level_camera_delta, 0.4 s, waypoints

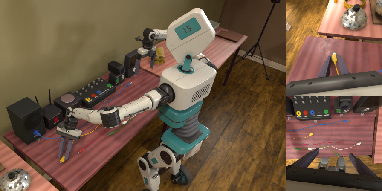R 106 882 1414, 0 100 0, 73 0 69, 128. L -321 1152 861, -16 85 -51, -95 0 31, 27. Base. Camera 1180, 7 61 79, 99 -11 0

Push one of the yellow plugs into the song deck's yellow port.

R500500500 L487505504500499500500
